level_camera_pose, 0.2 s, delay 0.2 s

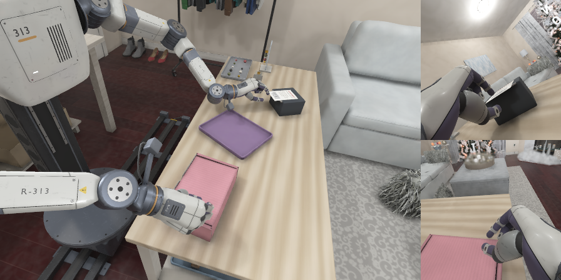R 13 503 322, 37 74 56, 85 -2 -52, 4, tips 15 33 124, 16 60 125, 6 43 74, -10 40 66, -22 39 59. L 273 560 914, 81 55 20, -54 83 -12, 11, tips 15 -29 125, 15 -66 125, 6 -43 75, -10 -40 66, -22 -39 60. Base. Camera 638, 4 68 74, 100 -6 0
R503626330537574556585498448004t500500500i500500500m500500500r500500500l500500500 L568640478581555520446583488011t500500500i500500500m500500500r500500500l500500500 B500500500

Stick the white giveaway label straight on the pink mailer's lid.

Rt500499500i500500501r500500501 L577640481582554520447584487004t500496500i500504499m500499500r500499500
